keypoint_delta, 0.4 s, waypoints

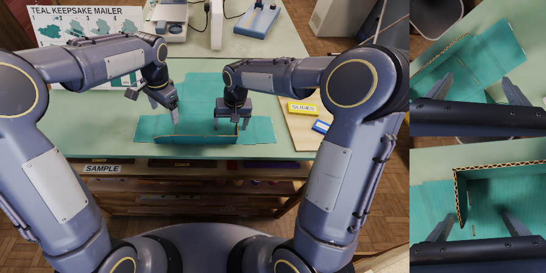R 91 562 446, 0 100 0, -100 0 0, 90. L -132 489 445, 0 100 0, -75 0 67, 91. Base. Head 0 54. Camera 577, 0 81 58, 100 0 0

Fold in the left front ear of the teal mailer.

R501507500503501500494499500 L483489461525500518474499476 B501500500 E501499
